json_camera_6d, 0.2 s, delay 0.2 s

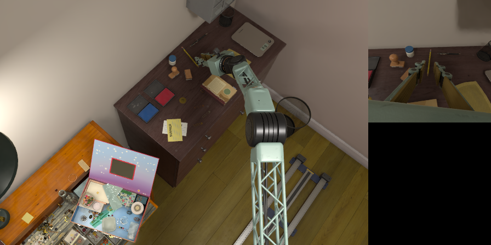R 95 -354 1750, -47 -29 83, 81 -52 28, 30. Base. Camera 1561, 6 -39 -92
{"arm": {"position": [0.095, -0.354, 1.750], "rotation": [-0.352, -0.806, -0.476, 0.810, -0.517, 0.278], "gripper": 0.030}, "base": [0.000, 0.000, 0.000]}

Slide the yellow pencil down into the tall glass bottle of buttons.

{"arm": {"position": [0.095, -0.352, 1.762], "rotation": [-0.346, -0.803, -0.486, 0.815, -0.514, 0.269], "gripper": 0.030}, "base": [0.000, 0.000, 0.000]}
